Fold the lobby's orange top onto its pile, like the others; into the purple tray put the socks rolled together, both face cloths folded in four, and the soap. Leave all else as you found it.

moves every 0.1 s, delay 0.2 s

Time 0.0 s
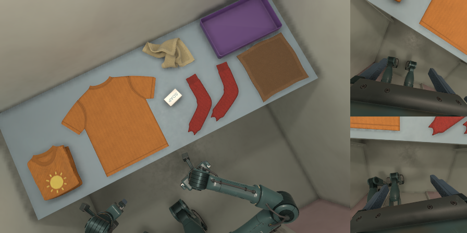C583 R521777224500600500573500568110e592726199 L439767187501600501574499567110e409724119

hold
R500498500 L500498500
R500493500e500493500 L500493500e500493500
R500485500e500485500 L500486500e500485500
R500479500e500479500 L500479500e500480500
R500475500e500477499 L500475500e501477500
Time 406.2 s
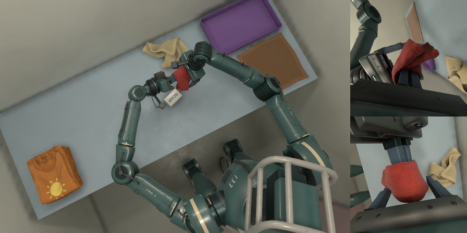C583 R512768328476597491453497588091e589742307 L510758327585526546455581538004e454744228

R500500500500500500496
hold
R500500500500500500496
hold
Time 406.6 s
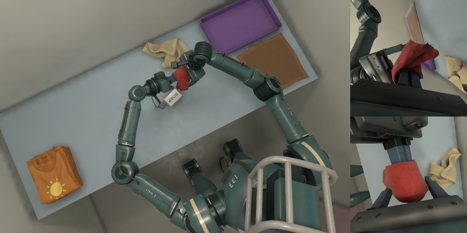C583 R512768328476597491453497588083e589742307 L510758327585526546455581538004e454744228

R500500500500500500496
hold
R500500500500500500496
hold
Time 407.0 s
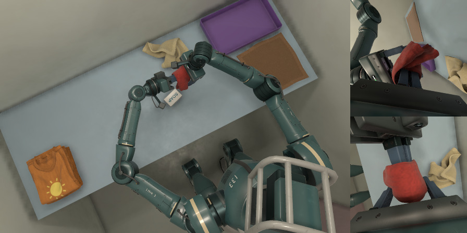C583 R512768328476597491453497588075e589742307 L510758327585526546455581538004e454744228

R500500500500500500496
hold
R500500500500500500496
hold
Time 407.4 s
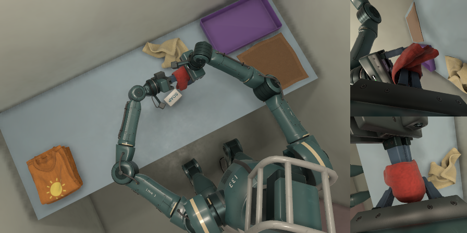C583 R512768328476597491453497588067e589742307 L510758327585526546455581538004e454744228

R500500500500500500496
hold
R500500500500500500496
hold
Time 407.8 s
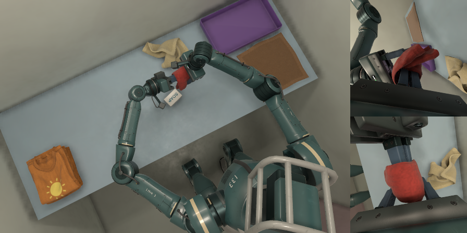C583 R512768328476597491453497588059e589742307 L510758327585526546455581538004e454744228

R500500500500500500496
hold
R500500500500500500496
hold
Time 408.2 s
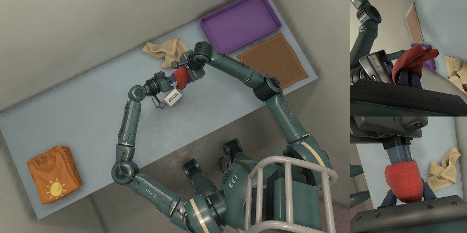C583 R512768328476597491453497588051e589742307 L510758327585526546455581538004e454744228

R500500500500500500496
hold
R500500499500499500496
hold
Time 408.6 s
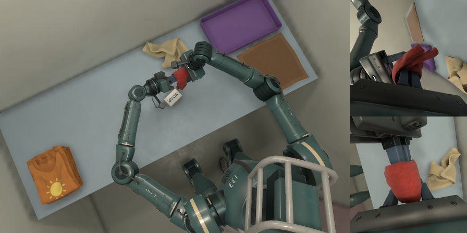C583 R512768328476597491454497588045e589742307 L510758327585526546455581538004e454744227

R500500499500500500496
hold
hold
hold
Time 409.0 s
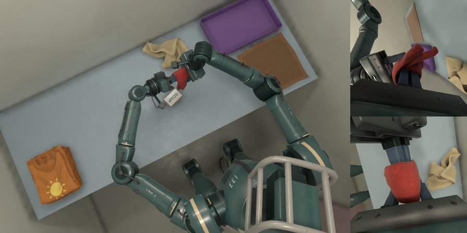C583 R512768329476597491454497588041e589742307 L510758327585526546456581538004e454744227

R499500499500499500496
hold
R499499499500500500505
hold
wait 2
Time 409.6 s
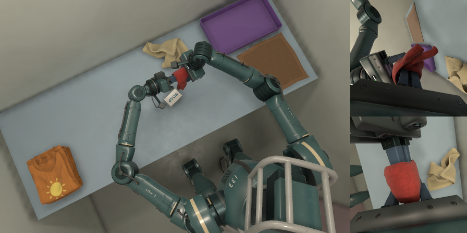C583 R512768329476597491454496589040e589742307 L510758327585525546456581537004e454744227

hold
hold
R499500499
hold
hold
R499499499
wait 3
R498500499
hold
hold
R499499498
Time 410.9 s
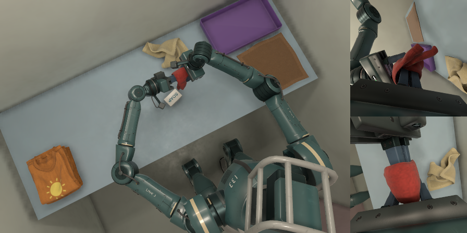C583 R511768329476597491454496589040e589742307 L510758327585526546455581537004e454744227

hold
hold
hold
R498499499
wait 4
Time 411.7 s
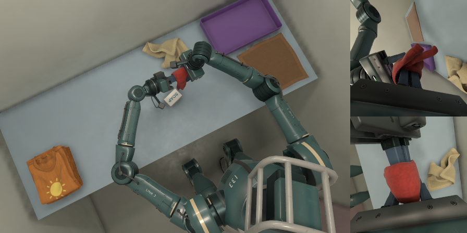C583 R511767329476597491454496589040e589742307 L509758327585525546455581537004e454744227

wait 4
L502501500500500500510
L502501500500500500508
hold
R499500499 L503500501
hold
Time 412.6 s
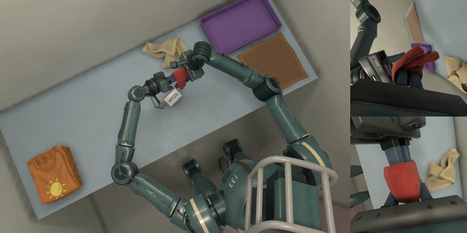C583 R511767329476597491454497589041e589742307 L509758327585525546455581537008e454744227

hold
hold
hold
hold
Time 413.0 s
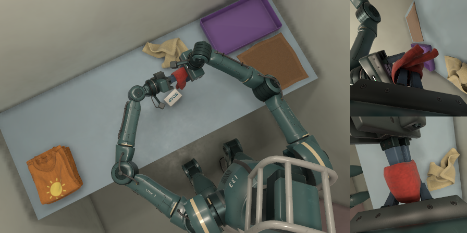C583 R511767329476597491454496589041e589742307 L509758327585526546455581537008e454744227

hold
hold
hold
hold
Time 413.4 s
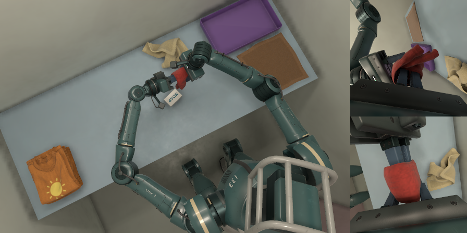C583 R511767329476597491454496589041e589742307 L509758327585526546455581537008e454744227

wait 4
L502500500
L501500499
L500499499
L499499499
L498499498
L497499498
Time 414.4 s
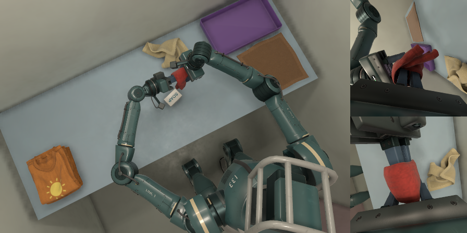C583 R511767328476597491453496588041e589742307 L509758327585526546455581537008e454744227

L497499498
L496499498
L496498498
R500500500500500500505 L497499498
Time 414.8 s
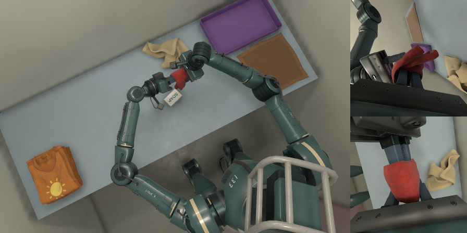C583 R511767328476597491453496588039e588742307 L508758327585526546455581537009e453744226

L498499499
R500500500500500500505 L498499499
L498499499
R500500500500500500496 L498500499
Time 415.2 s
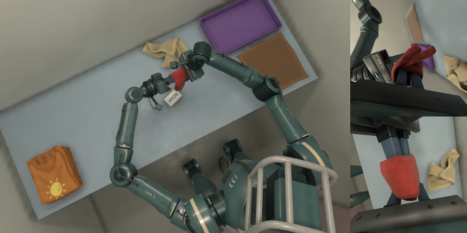C583 R511767328476597491453496588030e588742307 L507757326585525546455581537010e453744225

hold
R500500500500500500496
hold
R500500500500500500496
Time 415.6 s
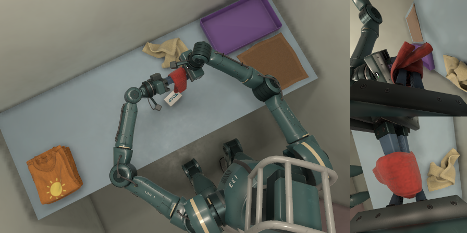C583 R511767328476597491453496588022e589742307 L506757325585525546455581537011e453744225

hold
R500500499500500500496
hold
R500500500500500500496
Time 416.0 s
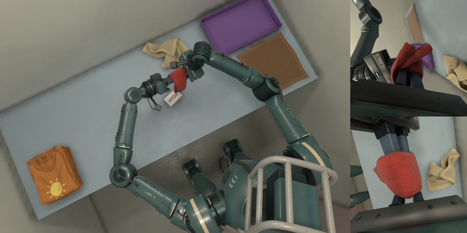C583 R511767328476597491453496588014e589742307 L506757325585525546455581537011e453744225

hold
R500500500500500500497
hold
R500500500500500500497
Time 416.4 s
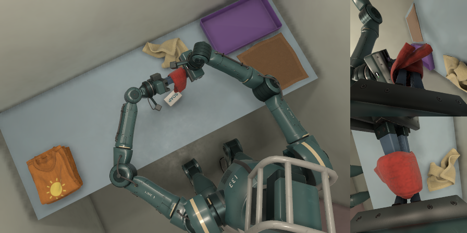C583 R511767328476597491453496588005e589742307 L506757325585525546455581537011e453744225

hold
hold
R500500500500500500505
hold
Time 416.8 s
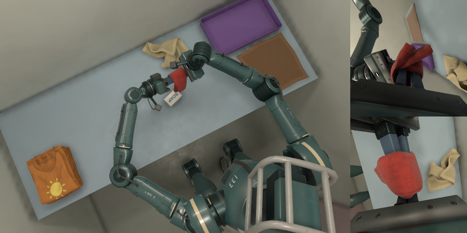C583 R511767328476597491453496588002e589742307 L506757325585525546455581537011e453744225

R500500500500500500540
R503499502499499500540 L501502500501500500500
R509499505499499500540 L503507500503501502500
R516498508499500501537 L505513500506502504500
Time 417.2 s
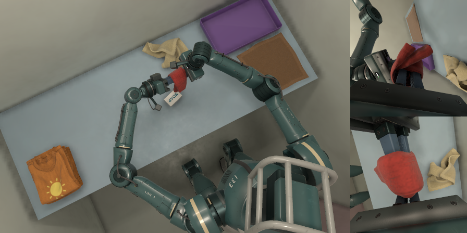C583 R511767328476597491453497588015e589742307 L506757325585525546455581537011e453744225

R522499510499500501500 L507516500508503505500
R525499511498500501500 L508517499509503505500
R524498511498499501500 L509517499509503505500
R523499510498499501500 L509517499509503505500e504515500
